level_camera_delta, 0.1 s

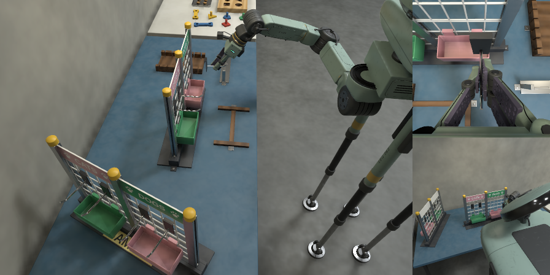R 45 725 1058, -55 84 6, 12 1 99, 3. Base. Camera 931, 0 75 66, 100 0 0

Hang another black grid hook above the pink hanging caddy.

R469486459500499500497 B500500500
